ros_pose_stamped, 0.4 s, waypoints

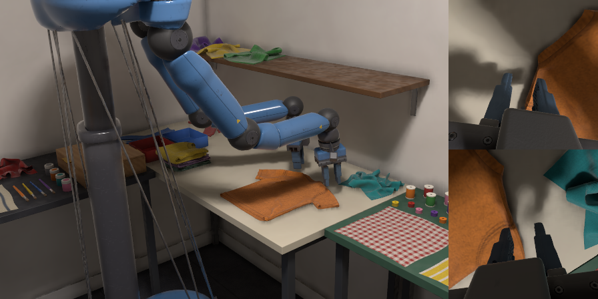R 617 -68 50, 12 5 -99, 98 -14 11, 30. L 576 120 50, 12 5 -99, -61 -78 -11, 30. Base. Camera -135 -1525 766, 24 91 -34, 96 -27 -5
right_pose: {position: {x: 0.6168, y: -0.0683, z: 0.0499}, orientation: {x: 0.751, y: 0.657, z: 0.062, w: 0.023}}
right_gripper: {position: 0.0298}
left_pose: {position: {x: 0.5760, y: 0.1195, z: 0.0496}, orientation: {x: -0.943, y: 0.326, z: -0.051, w: 0.042}}
left_gripper: {position: 0.0303}
base: {forward: 0.0000, left: 0.0000, turn_left: 0.000}

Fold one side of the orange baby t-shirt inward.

right_pose: {position: {x: 0.5991, y: -0.0682, z: 0.0611}, orientation: {x: 0.780, y: 0.621, z: 0.066, w: 0.023}}
right_gripper: {position: 0.0398}
left_pose: {position: {x: 0.5648, y: 0.1292, z: 0.0576}, orientation: {x: -0.960, y: 0.273, z: -0.054, w: 0.042}}
left_gripper: {position: 0.0383}
base: {forward: 0.0001, left: -0.0001, turn_left: 0.000}
